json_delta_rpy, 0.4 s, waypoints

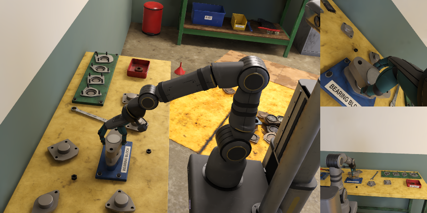R 460 1 90, -1 0 -100, 100 0 -1, 51, tips 14 7 105, 20 70 105, 6 70 105. Base. Camera 350 812 836, -3 -81 -58, -99 -4 11

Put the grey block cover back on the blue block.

{"arm": {"position": {"x": -0.1, "y": -0.4, "z": -21.6}, "rotation": {"roll": 0.0, "pitch": -0.1, "yaw": 0.1}, "grip": 0.44, "thumb": {"thumb_x": 2.8, "thumb_y": 38.2, "thumb_z": -9.1}, "index": {"index_x": -2.3, "index_y": -19.1, "index_z": -3.9}, "middle": {"middle_x": -0.5, "middle_y": -20.2, "middle_z": -5.9}}, "base": {"forward": 0.0, "left": 0.1, "turn_left": 0.0}}
